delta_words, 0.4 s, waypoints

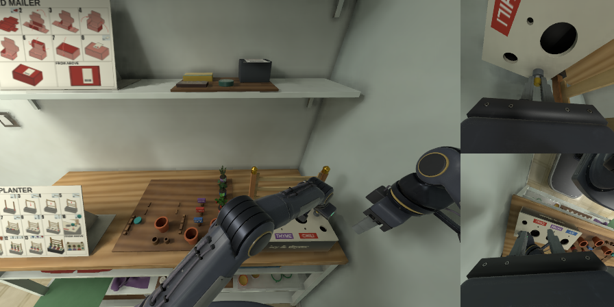R 353 388 218, -7 99 15, -90 0 -44, 41. L 375 581 389, 42 87 26, -51 0 86, 13. Base. Camera 720, 0 59 81, 100 0 0

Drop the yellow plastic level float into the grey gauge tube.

R right 0 L right 0 open 18 B500500500
